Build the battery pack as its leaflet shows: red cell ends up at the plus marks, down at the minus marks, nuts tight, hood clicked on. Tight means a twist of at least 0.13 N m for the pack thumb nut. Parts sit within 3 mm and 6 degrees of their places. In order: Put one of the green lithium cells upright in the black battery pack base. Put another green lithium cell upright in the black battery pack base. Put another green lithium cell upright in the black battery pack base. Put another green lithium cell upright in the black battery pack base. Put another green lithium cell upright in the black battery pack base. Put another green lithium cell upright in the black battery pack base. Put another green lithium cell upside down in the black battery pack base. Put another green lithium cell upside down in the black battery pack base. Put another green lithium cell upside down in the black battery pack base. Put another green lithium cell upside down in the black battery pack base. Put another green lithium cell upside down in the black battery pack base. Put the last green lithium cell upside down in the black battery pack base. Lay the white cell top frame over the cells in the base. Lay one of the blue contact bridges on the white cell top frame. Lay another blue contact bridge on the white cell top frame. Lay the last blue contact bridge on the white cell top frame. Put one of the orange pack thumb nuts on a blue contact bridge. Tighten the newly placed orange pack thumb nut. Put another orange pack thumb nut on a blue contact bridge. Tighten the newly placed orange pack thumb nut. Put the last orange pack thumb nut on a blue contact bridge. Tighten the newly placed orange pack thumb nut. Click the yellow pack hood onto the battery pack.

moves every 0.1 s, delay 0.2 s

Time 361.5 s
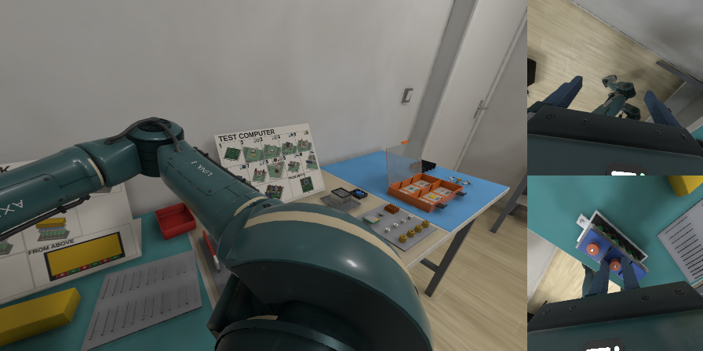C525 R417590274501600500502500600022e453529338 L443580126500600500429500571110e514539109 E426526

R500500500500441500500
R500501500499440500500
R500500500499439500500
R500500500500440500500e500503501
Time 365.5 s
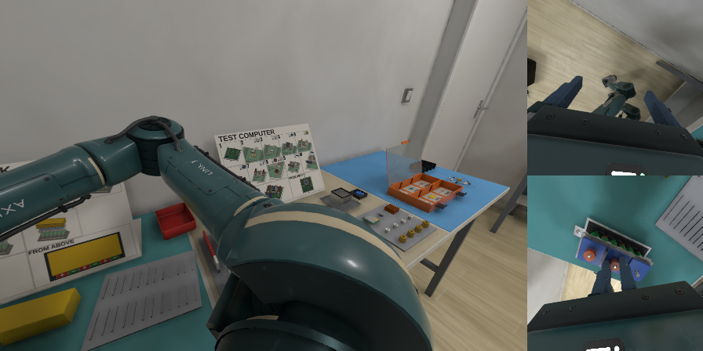C525 R417590274501600500557500582016e454527338 L443580126500600500429500571110e514539109 E426526

R500500500501560500500
R500500500500558500500
R500500500500548500500e502490497
R500500500500534500500
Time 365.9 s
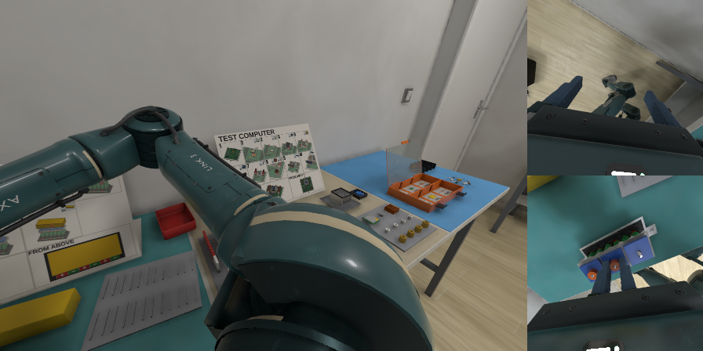C525 R417590274501600500600500508016e454523337 L443580126500600500429500571110e514539109 E426526

R500500500500518500500
hold
R500500500500501500500
hold
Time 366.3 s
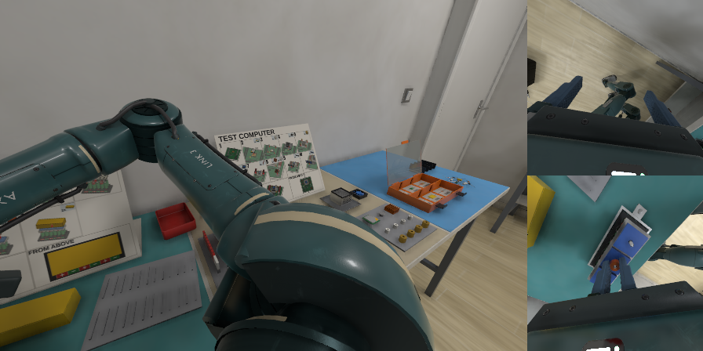C525 R417590274500600500597500476016e455521337 L443580126500600500429500571110e514539109 E426526

R500500500500498500515
R500500500500489500507
R500500500500478500500
R500500500500465500500
R500500500500454500500
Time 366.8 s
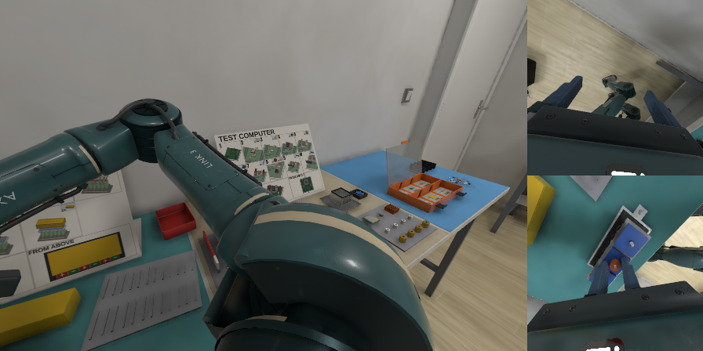C525 R417590274501600500599499487023e455522337 L443580126500600500429500571110e514539109 E426526

R500500500500449500500
R500500500500448500500
R500500500500448500500
R500500500500448500500e499505501
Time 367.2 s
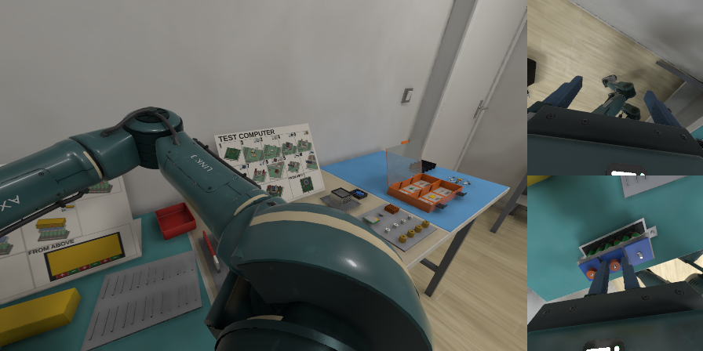C525 R417590274501600500586499551023e454526338 L443580126500600500429500571110e514539109 E426526

R500500500500448500500
R500500500500448500500
R500500500500448500500
R500500500500450500500
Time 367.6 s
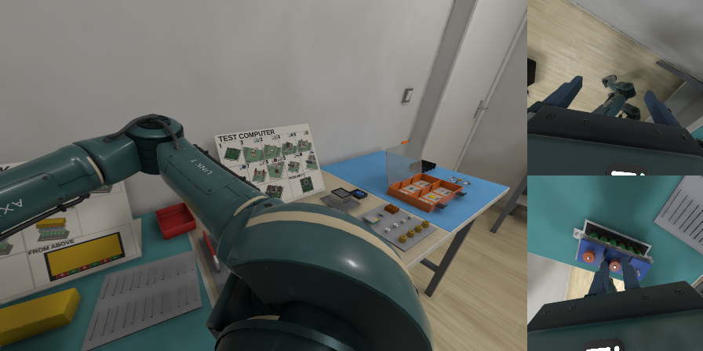C525 R417590274501600500535500594023e454528338 L443580126500600500429500571110e514539109 E426526

R500500500500459500500
R500500500500472500485
R500500500500495500500
R500500500500517500500e502495501
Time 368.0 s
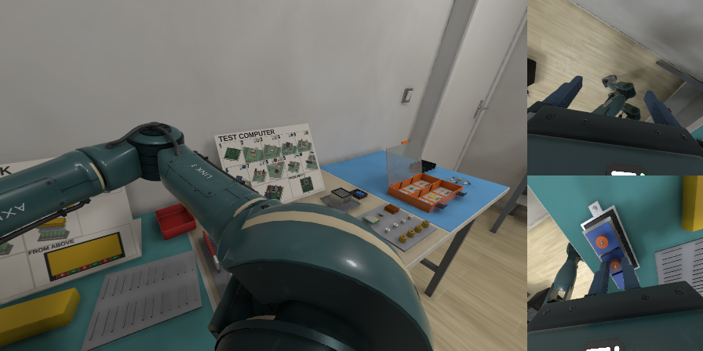C525 R417590274501600500460500592023e453531339 L443580126500600500429500571110e514539109 E426526

R500500500500530500500
R500500500500534500500
R500500500500535500500
R500500500500535500500
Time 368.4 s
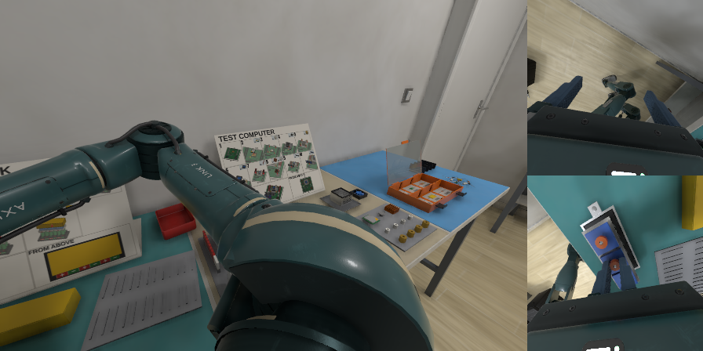C525 R417590274501600500485500599016e453530339 L443580126500600500429500571110e514539109 E426526

R500500500500536500500
R500500500500536500500e502492499
R500500500500535500500
R500500500500534500500
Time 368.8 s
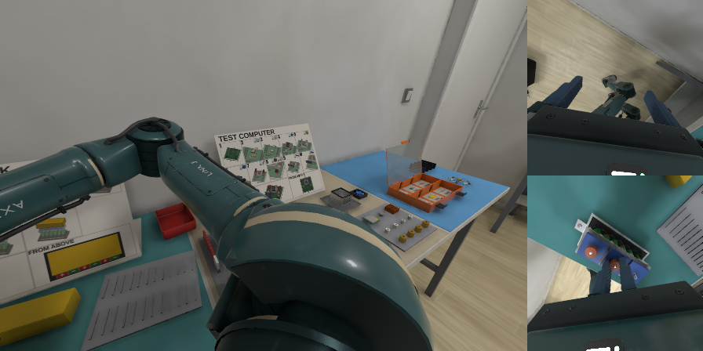C525 R417590274501600500537500593016e454527338 L443580126500600500429500571110e514539109 E426526

R500500500500491500500
R500500500500477500500
hold
hold
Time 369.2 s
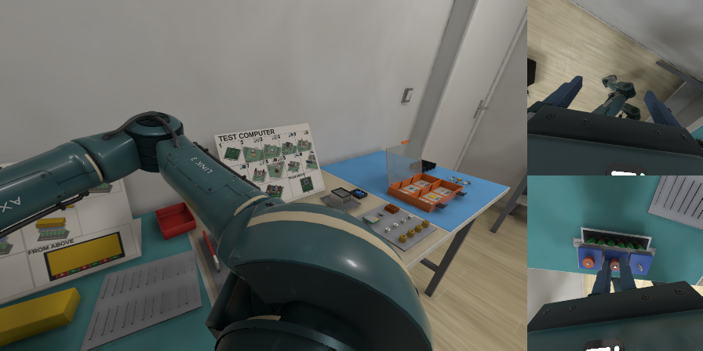C525 R417590274501600500548500588016e454527338 L443580126500600500429500571110e514539109 E426526

hold
R500500500500508500500
R500500500500516500500
R500500500500519500500
R500500500500518500500
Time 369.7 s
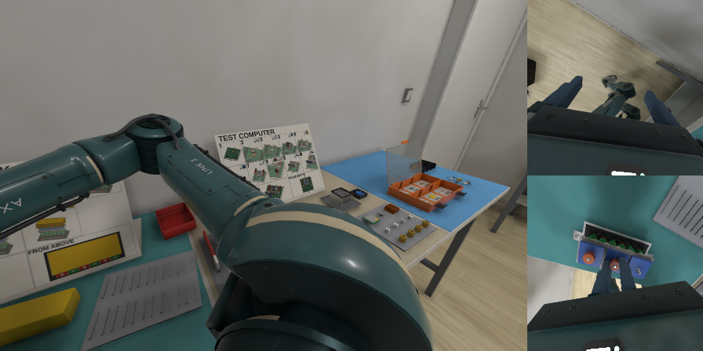C525 R417590274501600500554500584015e454527338 L443580126500600500429500571110e514539109 E426526

R500500500500513500500
R500500500500508500500
R500500500500506500500
R500500500500506500500
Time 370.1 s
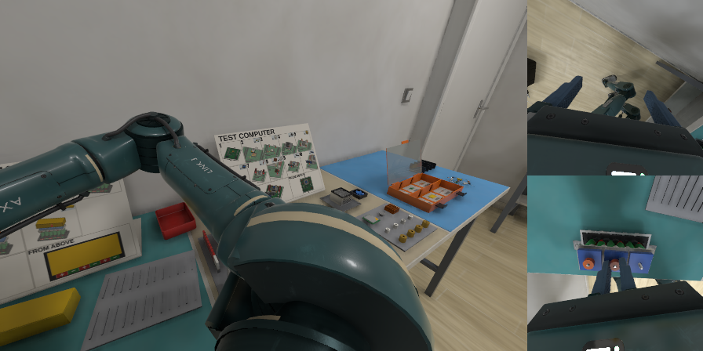C525 R417590274501600500570499571015e454526338 L443580126500600500429500571110e514539109 E426526

R500500500500505500500
R500500500500505500500
hold
hold
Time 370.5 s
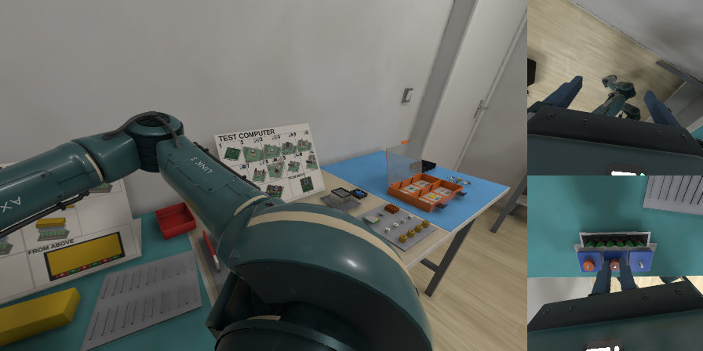C525 R417590274501600500575499567015e454526338 L443580126500600500429500571110e514539109 E426526

R500500500500501500514
R500500500500501500510
hold
hold
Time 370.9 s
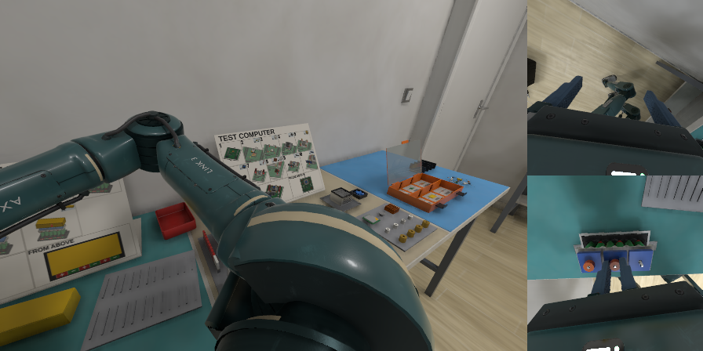C525 R417590274501600500576499565025e454526338 L443580126500600500429500571110e514539109 E426526

R500498500
R500488500
R501479502500500500506
R503480510500497500500e510490506
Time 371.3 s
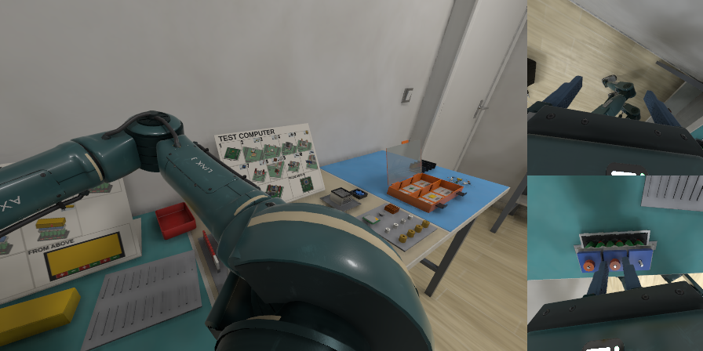C525 R417589274501600500576499565025e454526338 L443580126500600500429500571110e514539109 E426526

R505487521500493500500e516495514
R509492538500488500500e527502526
R513494554500483500500
R515494562500481500500
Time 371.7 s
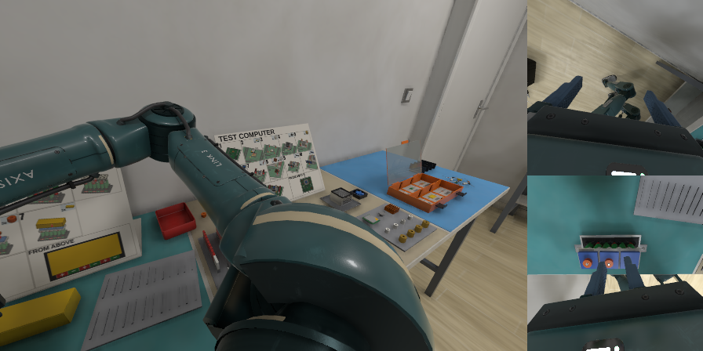C525 R418582280501600500572500570031e458523341 L443580126500600500429500571110e514539109 E426526

R515494562501481500500
R515494562501481500500
R515494563501480500500
R516494563500480500500e546513517
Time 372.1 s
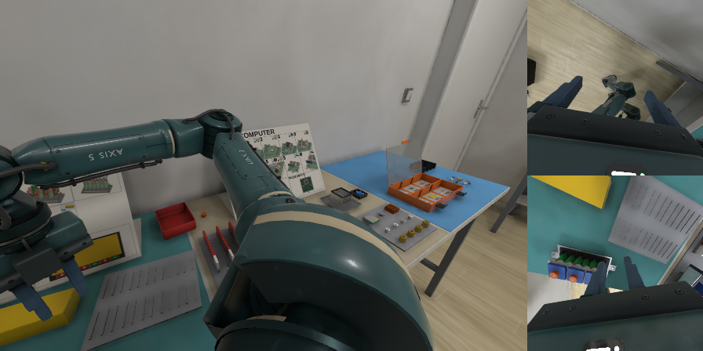C525 R425579309500600500546500589031e482529359 L443580126500600500429500571110e514539109 E426526

R515496562501480500500e542511512
R515502562501480500500
R515509562501480500500
R515515562501480499500
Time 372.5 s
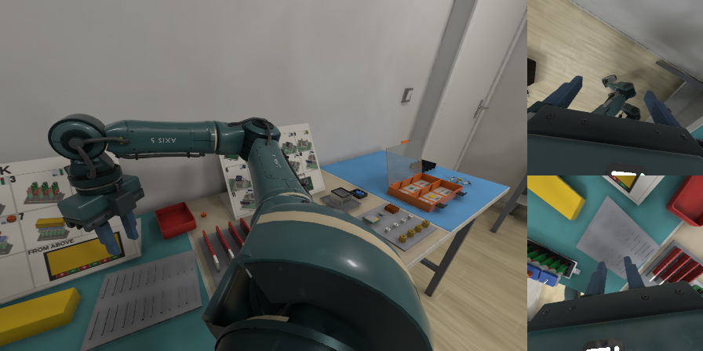C525 R431577333500600500522500598031e496533364 L443580126500600500429500571110e514539109 E426526

R514518560501481500500
R514520560501481500500
R514521560501480500500
R514520560501480500500
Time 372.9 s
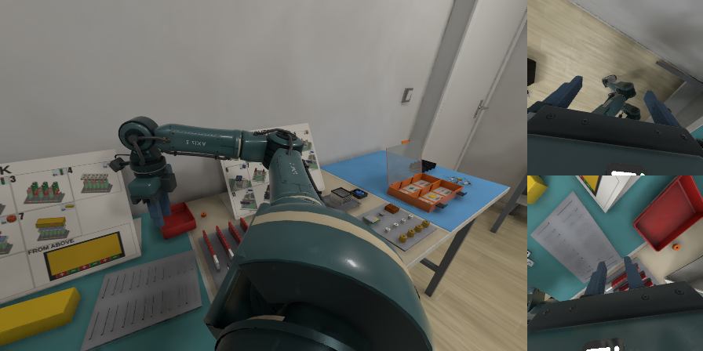C525 R438584359500600500493500600031e510541366 L443580126500600500429500571110e514539109 E426526

R514520559501480500500
R513519557500481500500
R512518552500483500500
R507513536501488500500
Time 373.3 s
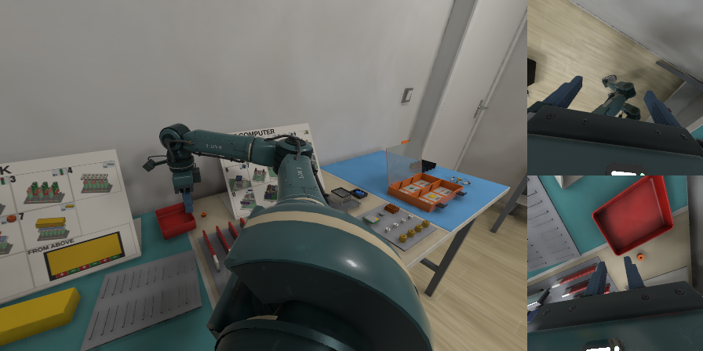C525 R445593388500600499462501592031e516545366 L443580126500600500429500571110e514539109 E426526

R503507522501492500500e497498499
R500503509e498496499
R500501503501499501500
hold
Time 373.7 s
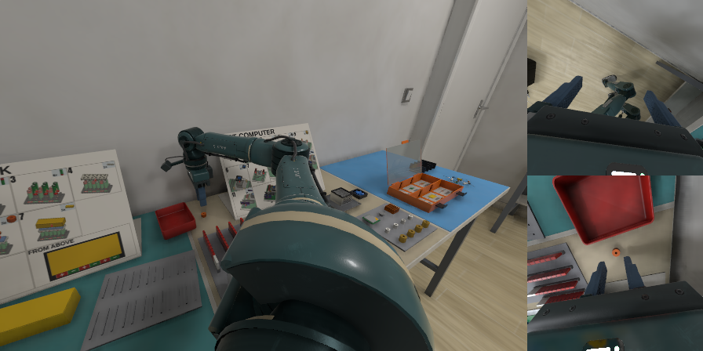C525 R447598399500600499450501587031e514545366 L443580126500600500429500571110e514539109 E426526

hold
hold
R499505500
R500511500500500499500
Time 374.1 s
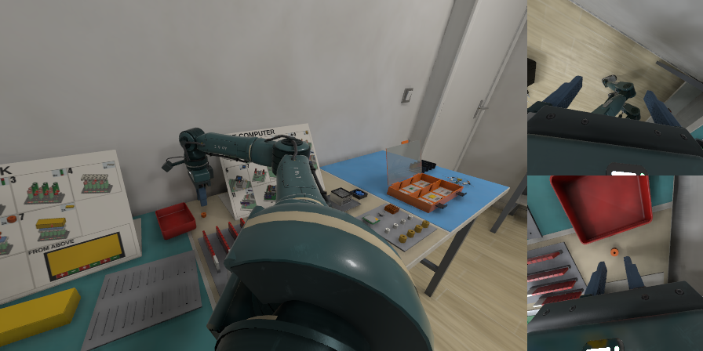C525 R447598399500600500450500587031e515545366 L443580126500600500429500571110e514539109 E426526

R500519500
R500524500
R500523500500501500500
R500519500
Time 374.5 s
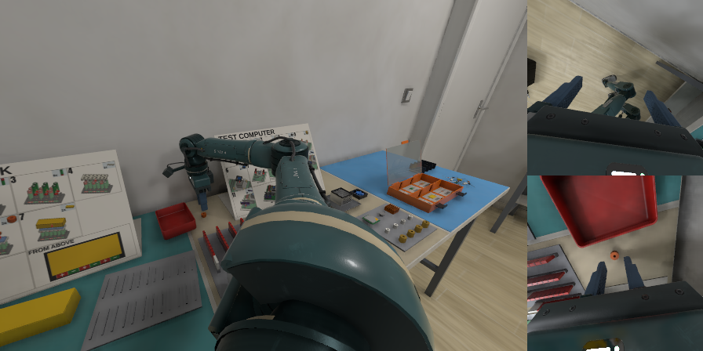C525 R447605399501600500450500587031e514546366 L443580126500600500429500571110e514539109 E426526

R500513500
R500508500
R500504500
hold
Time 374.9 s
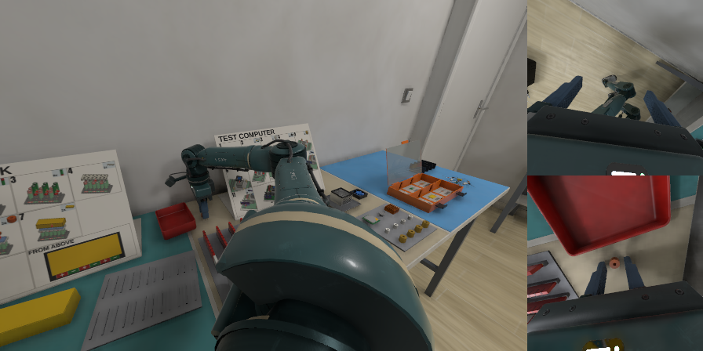C525 R447611399501600500451500587031e514547366 L443580126500600500429500571110e514539109 E426526

hold
R500499500500500500477
hold
R500500500
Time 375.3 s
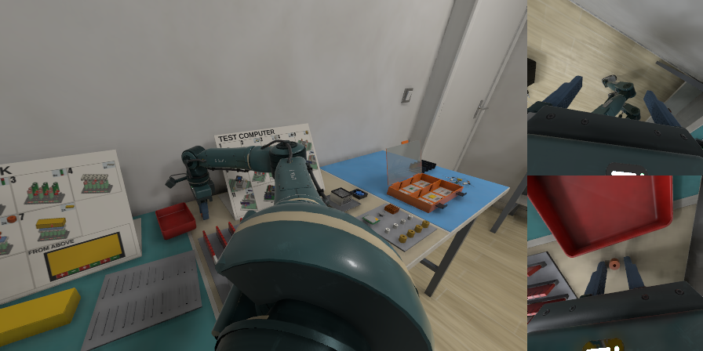C525 R447611399501600500451500587031e514547366 L443580126500600500429500571110e514539109 E426526

hold
hold
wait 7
R501490500
R500478500499499500500
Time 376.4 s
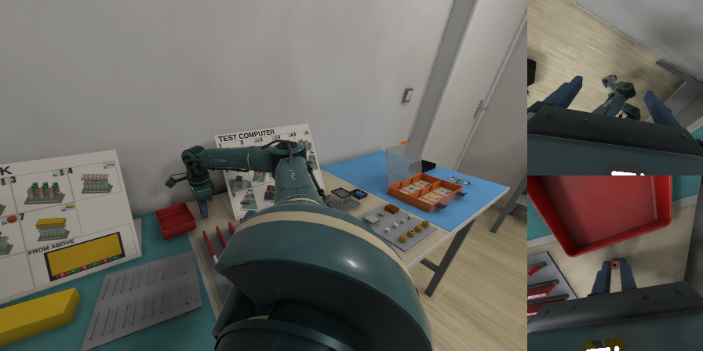C525 R447611399501600500451500587016e514547366 L443580126500600500429500571110e514539109 E426526

R499467498500498500500
R498463495500495500500
R497468485500489500500
R495477475500482500500
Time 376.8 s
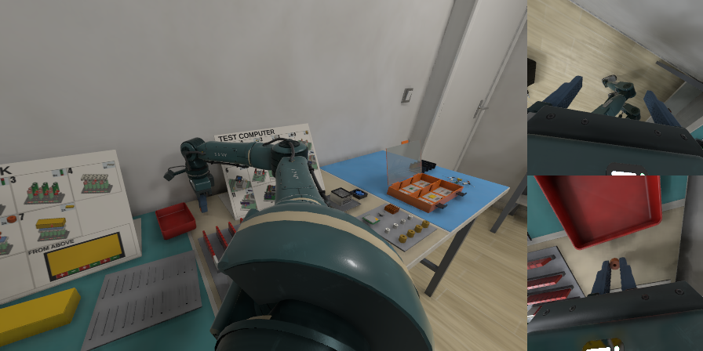C525 R447603398500600500450500586016e514546366 L443580126500600500429500571110e514539109 E426526

R493479467500476500500
R492477462500472500500
R491475459500470500500
R491475459499470500500
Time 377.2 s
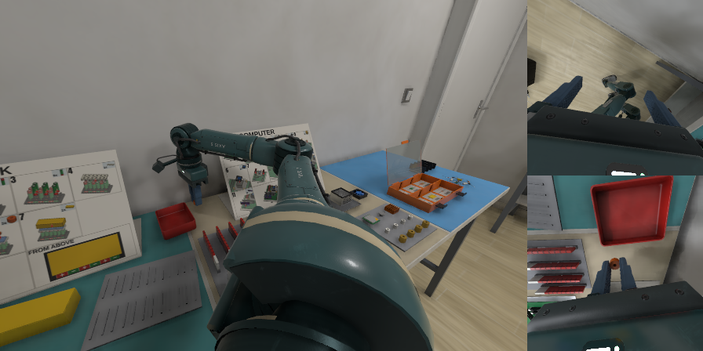C525 R445590387500600500426500567016e516544366 L443580126500600500429500571110e514539109 E426526

R491475459499471499500
R492475459500471499500e490488499
R492475458500470500500e489486499
R492474459499471500500e485488499
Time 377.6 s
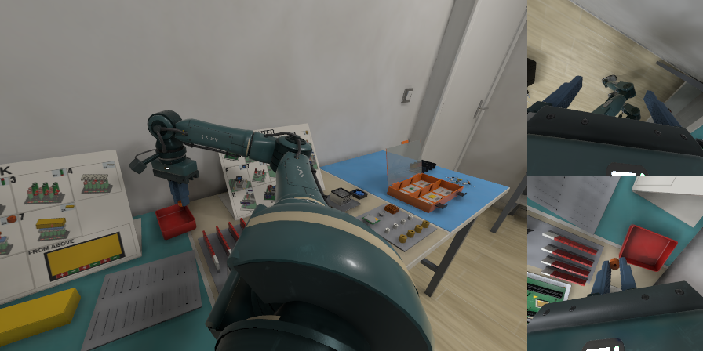C525 R441580371500600500406500534016e514543366 L443580126500600500429500571110e514539109 E426526

R492475459499471500500
R492476459500470500500
R492478458500470500500
R491483458500471499500
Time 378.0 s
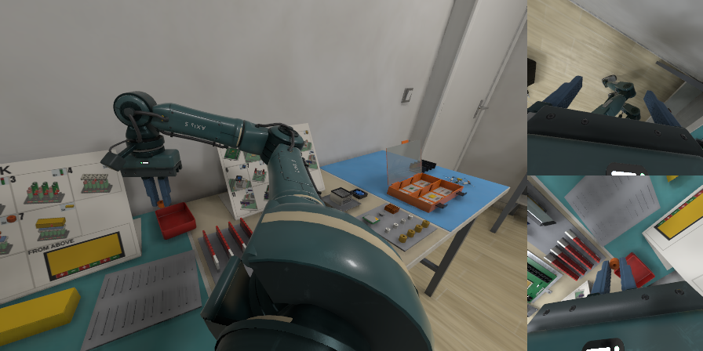C525 R438569353500600500400500490016e508537366 L443580126500600500429500571110e514539109 E426526

R491495458499471499500
R491507456499471500500
R491514456499471500500e479493495
R491516455500470500500
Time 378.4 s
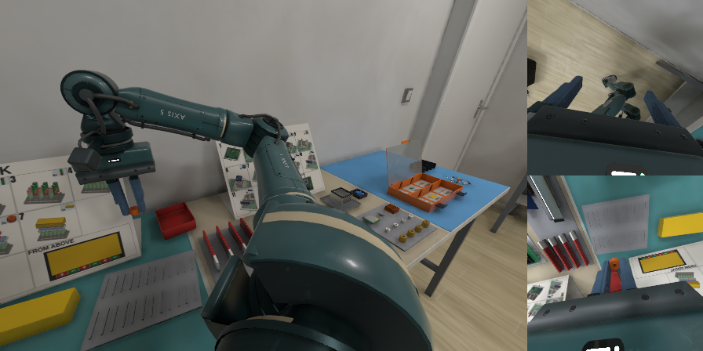C525 R434563333501600500418501443016e496532364 L443580126500600500429500571110e514539109 E426526

R491516455500470500500
R491517455499471500500
R490517455499471500500
R490517455500471501500e467497485
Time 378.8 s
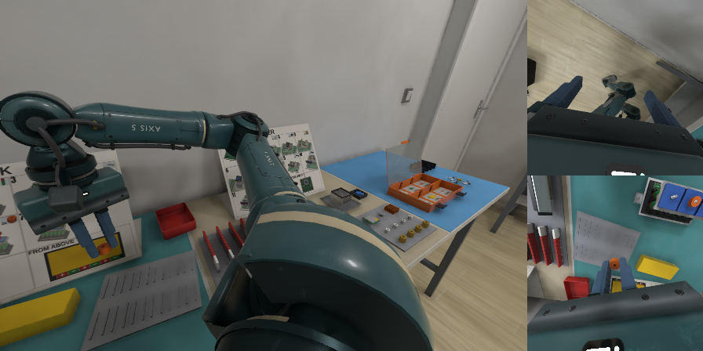C525 R430570313501600500450501413016e484530360 L443580126500600500429500571110e514539109 E426526

R491517455500471501500e466497482
R492517456500471500500e465499480
R492516458499472500500
R492515461499474500500
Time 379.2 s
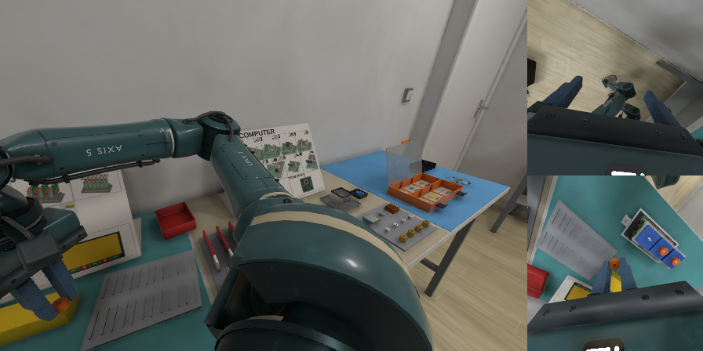C525 R427576296500600500486500401016e473529354 L443580126500600500429500571110e514539109 E426526

R494511472500482500500
R496506484500490500500
R499502494499496500500
hold
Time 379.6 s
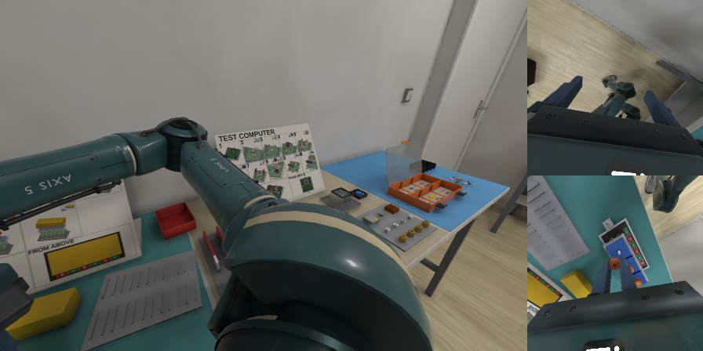C525 R424583280500600500523500403016e460530346 L443580126500600500429500571110e514539109 E426526

hold
R500500500500500500500
hold
hold
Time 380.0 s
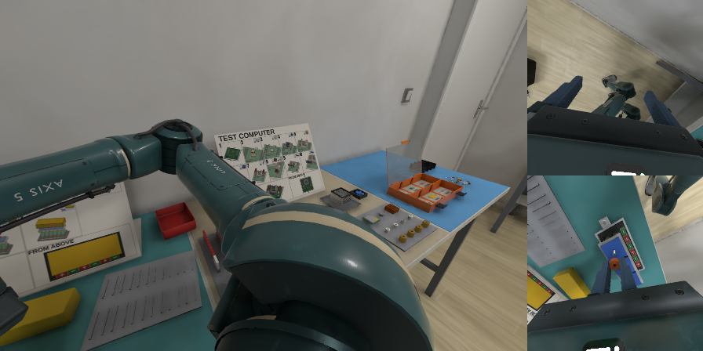C525 R423583279500600500527499404016e459531345 L443580126500600500429500571110e514539109 E426526

R501500500
R503501501
R505502501
R505503501
R505503501
R505503501500501499500
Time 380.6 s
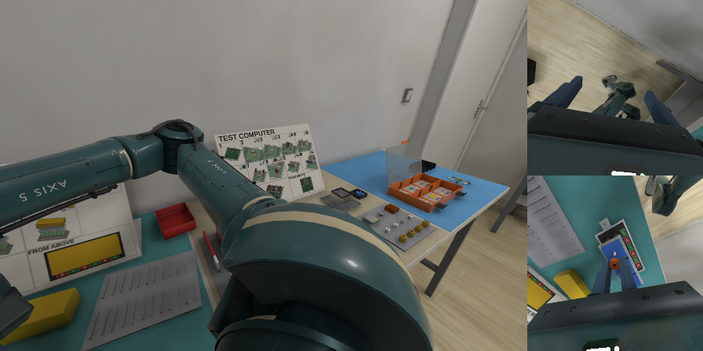C525 R424584279500600500526499404016e459531345 L443580126500600500429500571110e514539109 E426526

R503503500
R500503500500500500500
R499503500
R499502500
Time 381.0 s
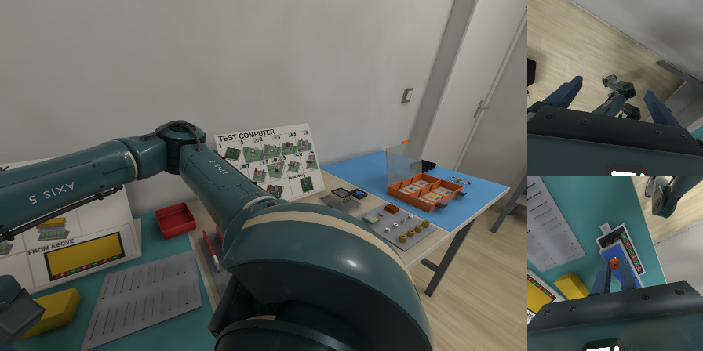C525 R426585279501600500526499403016e460532346 L443580126500600500429500571110e514539109 E426526

R499502500
R499502500
R499502500
R499503500
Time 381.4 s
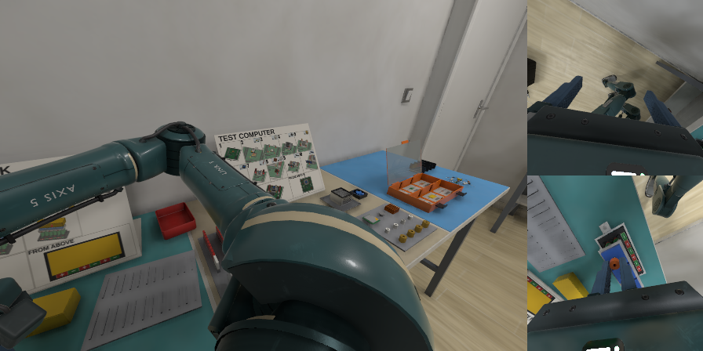C525 R426586279501600500526499403016e460532346 L443580126500600500429500571110e514539109 E426526

R500504500
R500504500
R500504500
R500504500
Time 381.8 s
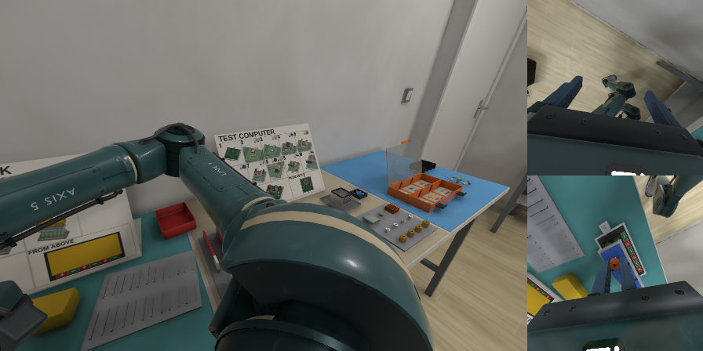C525 R426587279501600500526499403016e460533346 L443580126500600500429500571110e514539109 E426526

R500505500
R500505500
R500500500
hold
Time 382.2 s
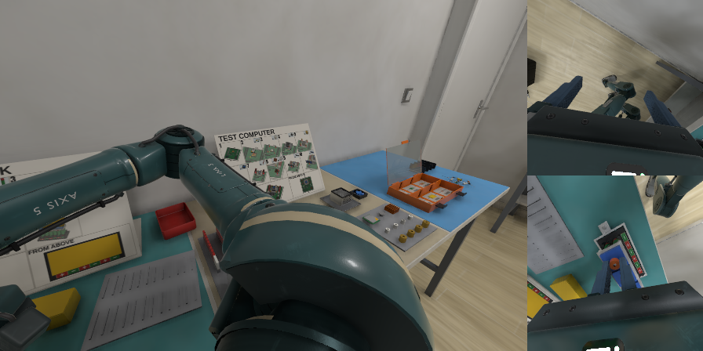C525 R426589279501600500526499403016e459534346 L443580126500600500429500571110e514539109 E426526

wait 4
R500500500500502500500
R500500500500512500500
R500501500500525500500
R500501501500540500500
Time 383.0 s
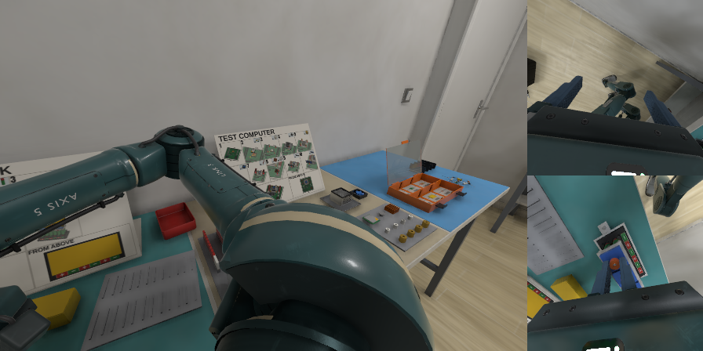C525 R426589279501600500519500402016e459534346 L443580126500600500429500571110e514539109 E426526

R500501501500551500500e502494500
R500501501500556500500
R500501501500557500500
R500501501500557500500e502491499
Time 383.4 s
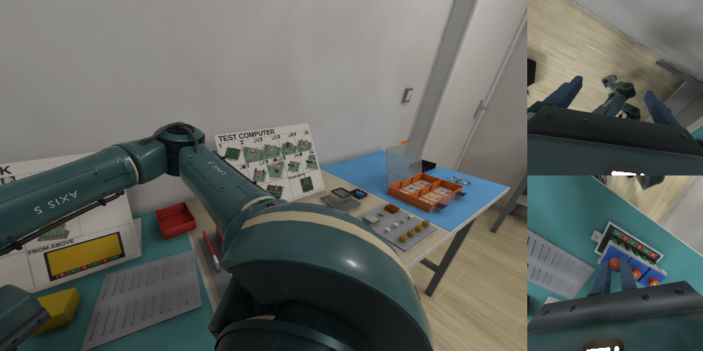C525 R426589279501600500461500408016e460532346 L443580126500600500429500571110e514539109 E426526

R500501500500558499500
R500501500500558499500
R500501500500558500500
R500501500500558500500e502492499
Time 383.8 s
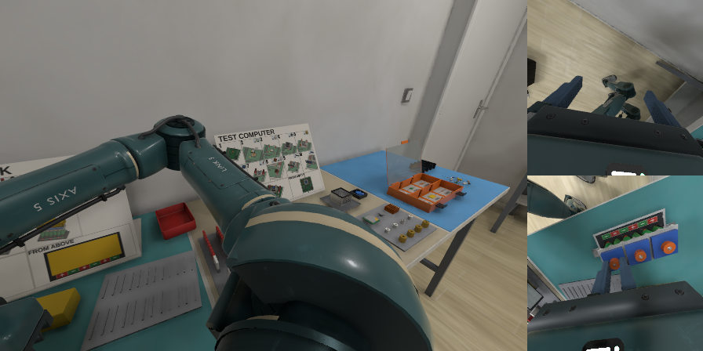C525 R426589280501600500405501469016e461529346 L443580126500600500429500571110e514539109 E426526

R500501500500555500500
R500501500500542500500
R499501500500528500500
R499501500500521500500
